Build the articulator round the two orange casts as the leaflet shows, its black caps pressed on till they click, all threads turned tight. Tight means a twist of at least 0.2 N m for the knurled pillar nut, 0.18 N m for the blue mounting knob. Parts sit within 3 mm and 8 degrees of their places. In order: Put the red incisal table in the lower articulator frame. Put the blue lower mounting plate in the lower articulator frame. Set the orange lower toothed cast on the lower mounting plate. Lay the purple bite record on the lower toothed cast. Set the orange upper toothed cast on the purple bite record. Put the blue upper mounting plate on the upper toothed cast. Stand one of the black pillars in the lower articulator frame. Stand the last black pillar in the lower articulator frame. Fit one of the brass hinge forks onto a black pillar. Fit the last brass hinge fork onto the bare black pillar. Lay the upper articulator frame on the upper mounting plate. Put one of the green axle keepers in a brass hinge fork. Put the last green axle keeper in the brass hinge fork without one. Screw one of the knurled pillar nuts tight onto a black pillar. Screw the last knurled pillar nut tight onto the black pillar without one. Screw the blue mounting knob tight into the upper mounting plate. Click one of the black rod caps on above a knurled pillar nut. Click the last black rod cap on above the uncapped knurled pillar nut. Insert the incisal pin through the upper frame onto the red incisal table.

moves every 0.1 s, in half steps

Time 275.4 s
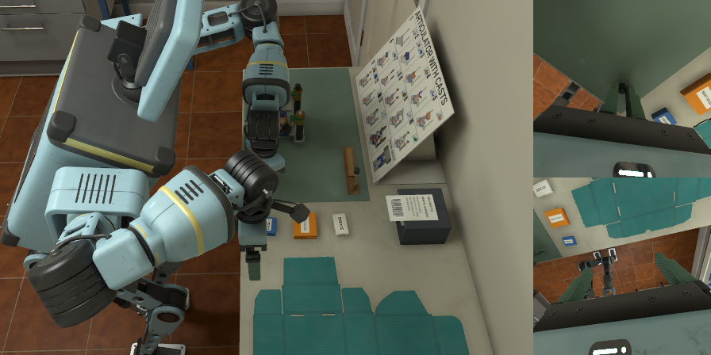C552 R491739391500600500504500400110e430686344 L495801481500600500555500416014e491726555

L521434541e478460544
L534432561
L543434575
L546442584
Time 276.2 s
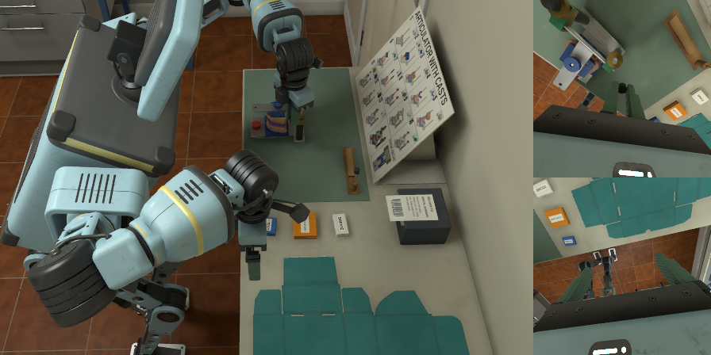C552 R491739391500600500504500400110e430686344 L512777512499600499555500416014e476716581

L533472560e478496526
L523488540500500500500e486498516
L513502520e494502509
L505506508
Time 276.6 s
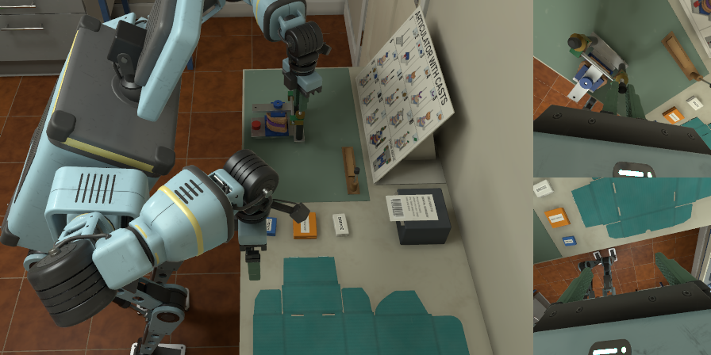C552 R491739391501600500504500400110e430686344 L517774522499600499554500416014e472716585

hold
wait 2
L499502498
L499504498
L499508498
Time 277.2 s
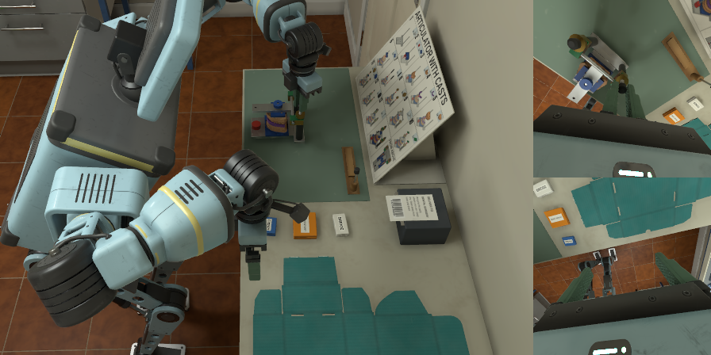C552 R491739391500600500504500400110e430686344 L517774522499600499554500416014e473716585

L499508498
L500508500
L501508502
L501510502
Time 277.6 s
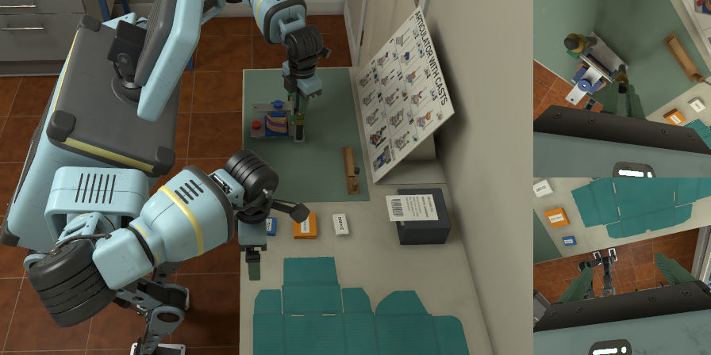C552 R491739391500600500504500400110e430686344 L517776522499600499554500416014e473717585

L501510502
L500508500
L500508500
L500508500
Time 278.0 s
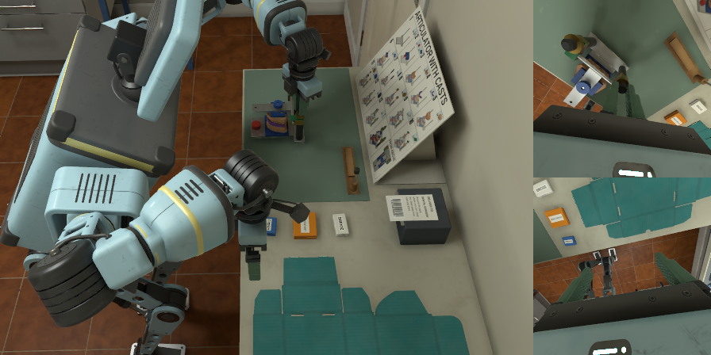C552 R491739391500600500504500400110e430686344 L517778522499600499554500416014e473718585

L500508500
L500512500
L500516500
L502514499500500500500
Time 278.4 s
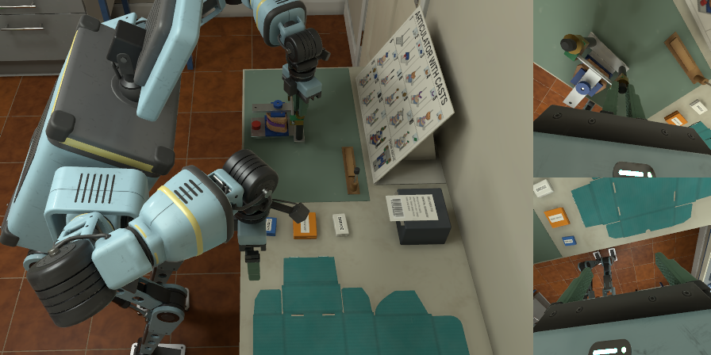C552 R491739391501600500504500400110e430686344 L517778522500600499554499416014e473719585

L502510499
L502506499
L502502499
hold
L502500499
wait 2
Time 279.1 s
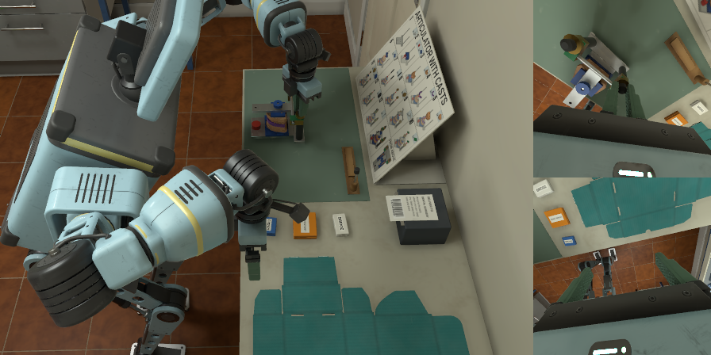C552 R491739391500600500504500400110e430686344 L517778522500600499554500416014e473719585

L502500499500500500510
L502500499500500500508
hold
hold
L501490497
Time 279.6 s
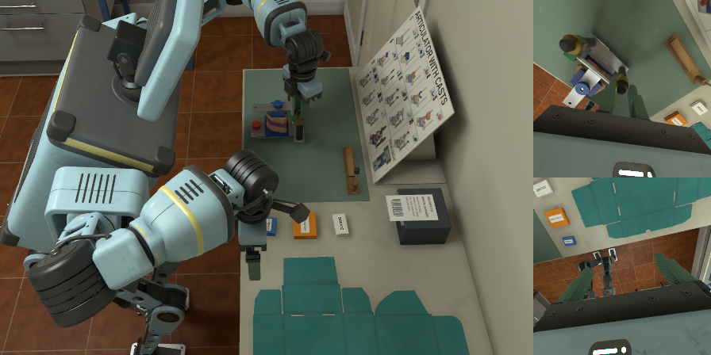C552 R491739391500600500504500400110e430686344 L518778522500600500554500416022e473719585

L505474492
L521466473500500500504
L542474447
L559488422e552488415
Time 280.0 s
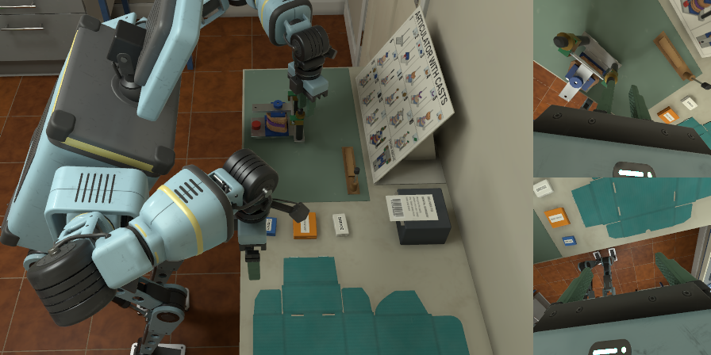C552 R491739391501600500504500400110e430686344 L522773516500600499554500416026e477716579

L573504409e556496398
L577510401
L579512400
L577512404
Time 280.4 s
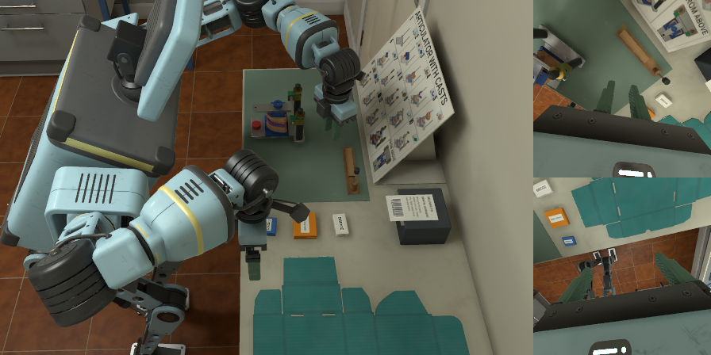C552 R491739391500600500504500400110e430686344 L539774495499600500554500416026e489717554

L569514414501500497500
L555516427
L539522449
L523520473
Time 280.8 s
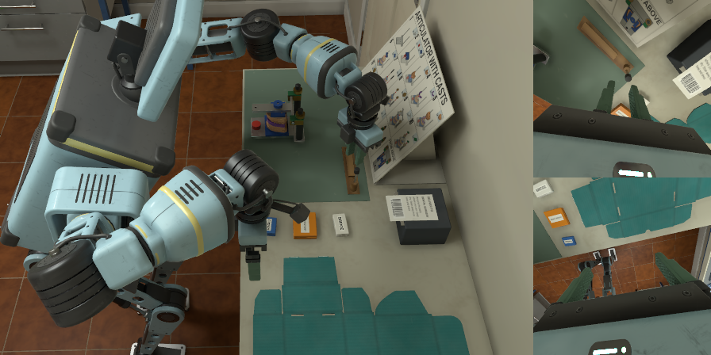C552 R491739391500600500504500400110e430686344 L551777479499600500554500416026e493723530

L511512491
hold
hold
L503510501500500500500
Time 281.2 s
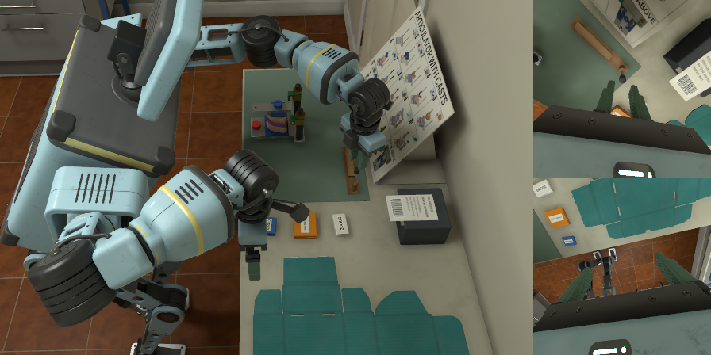C552 R491739391500600500504500400110e430686344 L552779478500600500554500416026e493724528

L504522502501500502500
L504534502
L503540501501502502500
L500534500
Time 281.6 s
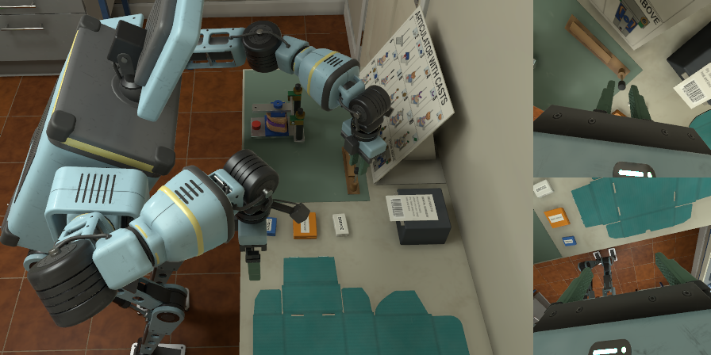C552 R491739391500600500504500400110e430686344 L553784478499600501554501416026e494728527

L500524500500500500483
L501512502
hold
L500502500500500500495
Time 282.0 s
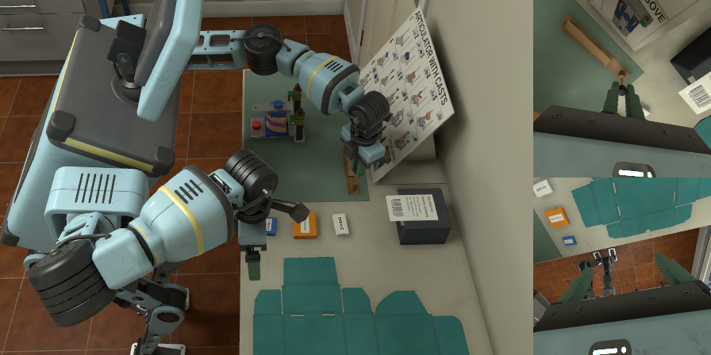C552 R491739391500600500504500400110e430686344 L553789479499600501554501416013e494729527

hold
L500502500500500500495
L500502500500500500504
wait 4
L500486500
L500470500
L500458500
L495454503
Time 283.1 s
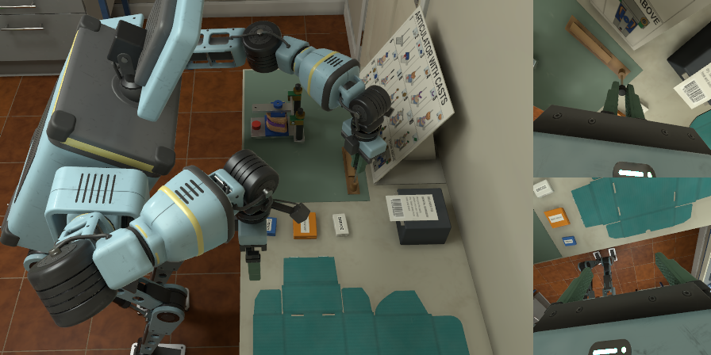C552 R491739391500600500504500400110e430686344 L553784479499600501554501416013e494727527

L482444513
L468432528
L448434545e484444583
L430446558
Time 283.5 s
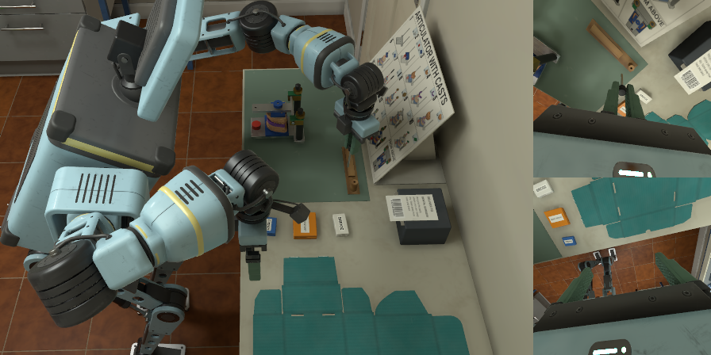C552 R491739391500600500504500400110e430686344 L546770484500600501554501416013e492717539

L418460569498500501500
L408472575
L402484581498498501500
L402492584
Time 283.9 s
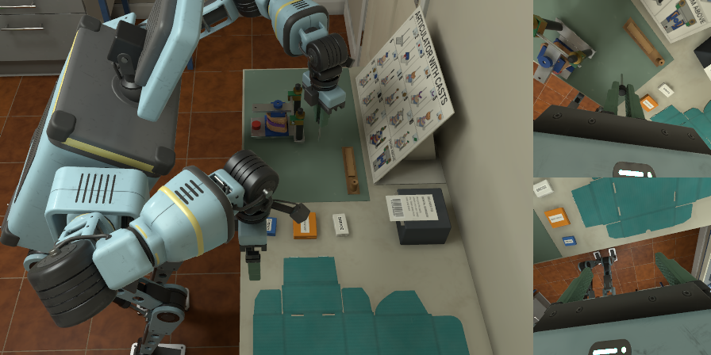C552 R491739391500600500504500400110e430686344 L527763500500600500554499416013e483711564

L402496584500500500500e438496608
L401498582500500500490e431498601
L401500582e427506594
L401502582e419512592
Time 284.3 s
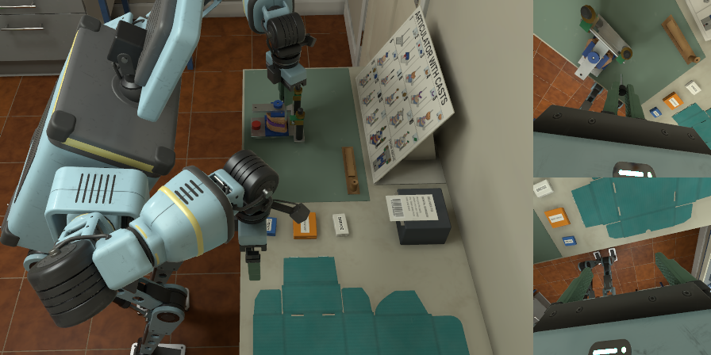C552 R491739391500600500504500400110e430686344 L505762518501600499554499416012e469711587

L411504573498500501500
L427506561
L450508541
L472512523
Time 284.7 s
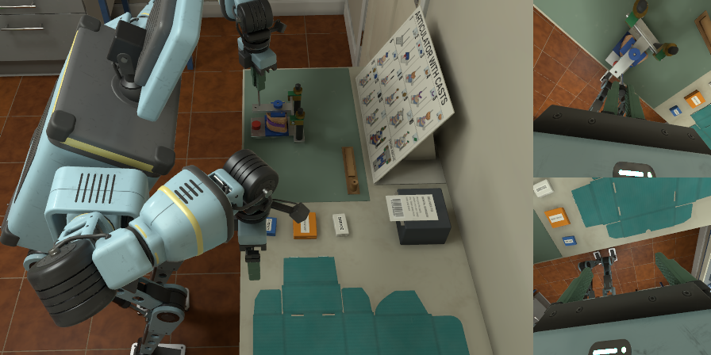C552 R491739391500600500504500400110e430686344 L489763531501600498554498416012e454715601

L488510510
hold
hold
hold
L500502500
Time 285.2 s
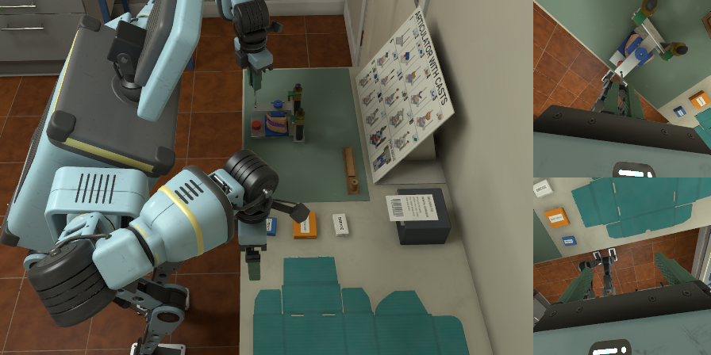C552 R491739391500600500504500400110e430686344 L487765533501600498554498416012e452716602

L501506502
L499508503
L498508501
L501508502
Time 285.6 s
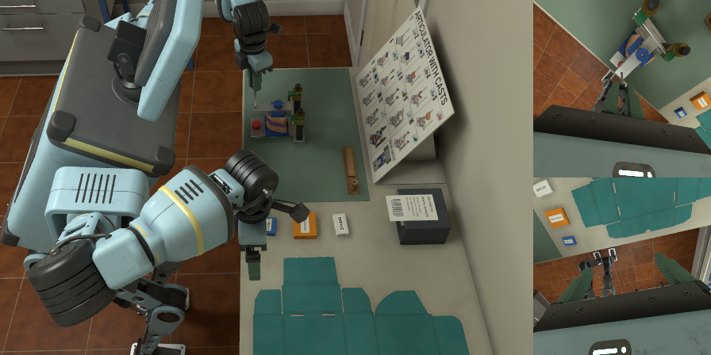C552 R491739391500600500504500400110e430686344 L487766533501600498554498416012e452717603

L503508501
L501510502
L500510500
L500510500
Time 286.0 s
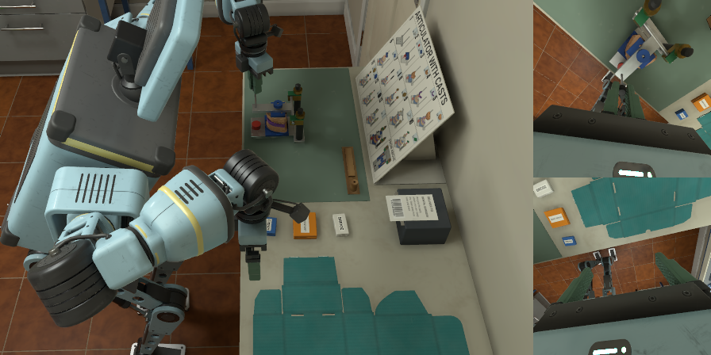C552 R491739391500600500504500400110e430686344 L487768533501600498554498416012e452718603

L500508500
L500506500
hold
hold
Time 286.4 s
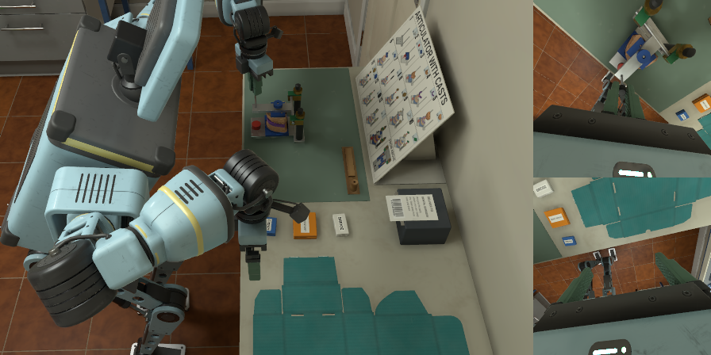C552 R491739391500600500504500400110e430686344 L487770533501600498554498416012e452719603

L500510500
L500522500
L500534500501500502500e504508500
L500542500e504508500
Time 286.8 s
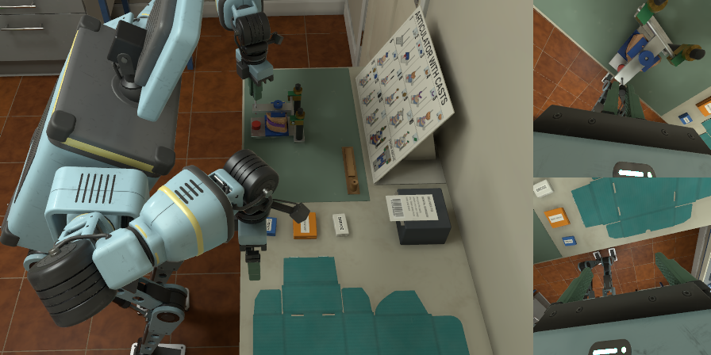C552 R491739391500600500504500400110e430686344 L487775533500600499554499416012e453720603

L502542499
L499538498
L499528498
L500518500
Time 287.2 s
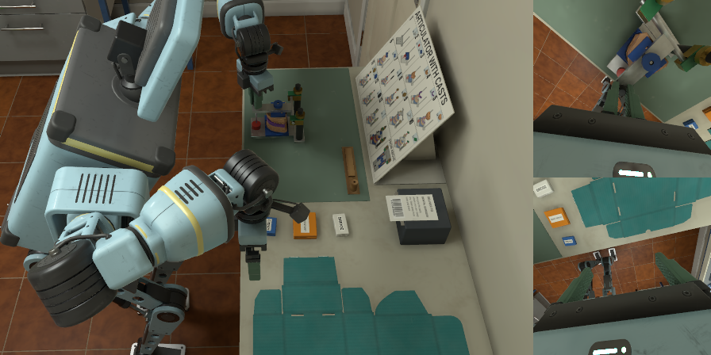C552 R491739391500600500504500400110e430686344 L487782533500600499554499416012e454723603

hold
hold
hold
L500500500
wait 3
L500500500500500500510
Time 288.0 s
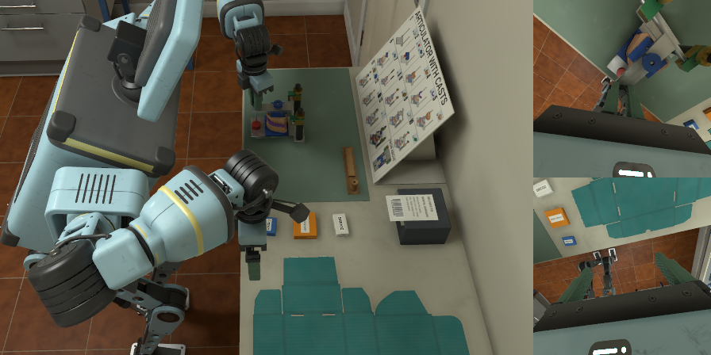C552 R491739391500600500504500400110e430686344 L487783533500600499554499416012e454723603

L500500500500500500509
hold
hold
L501494502
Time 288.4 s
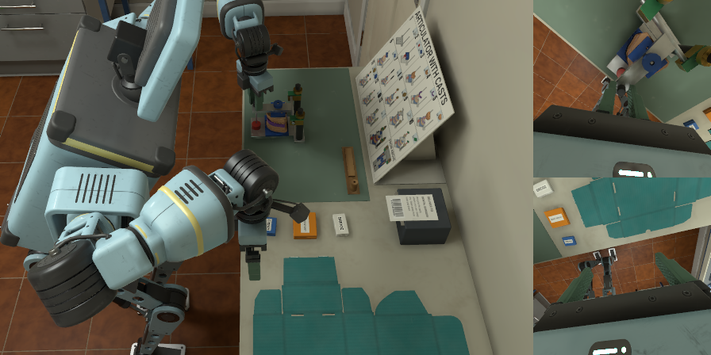C552 R491739391500600500504500400110e430686344 L487783533500600499554499416021e454723603

L500476504
L500456514500500500540
L495442534500500500540
L495434553500500500540
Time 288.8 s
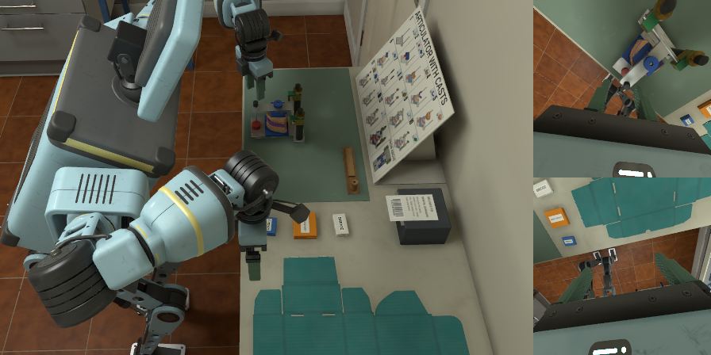C552 R491739391500600500504500400110e430686344 L487772538500600499554499416050e450722605

L494438565503500501527
L495454563
L498478546
L498496527
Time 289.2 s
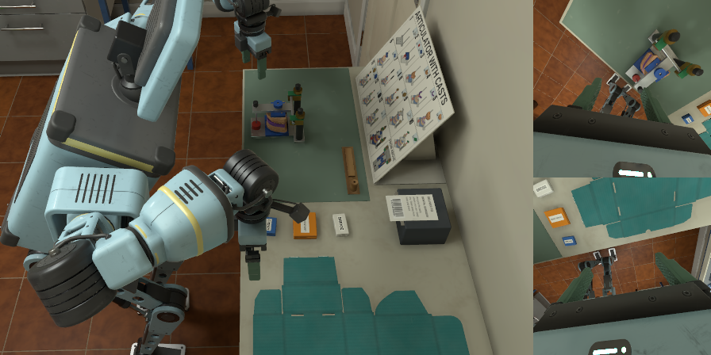C552 R491739391500600500504500400110e430686344 L486764550500600500554499416070e440723610

hold
hold
hold
hold
L501500502
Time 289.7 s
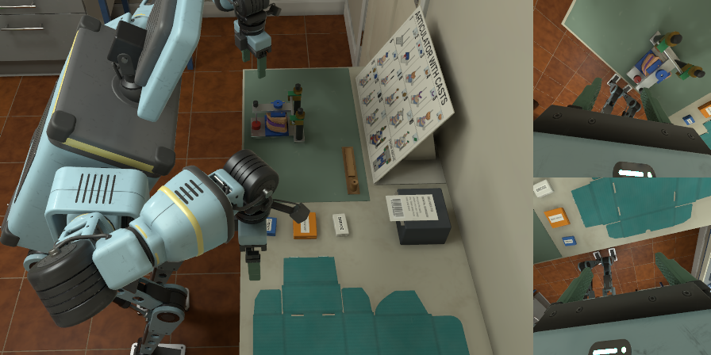C552 R491739391500600500504500400110e430686344 L486764550500600500554500416070e439723610

hold
L500500500
hold
hold
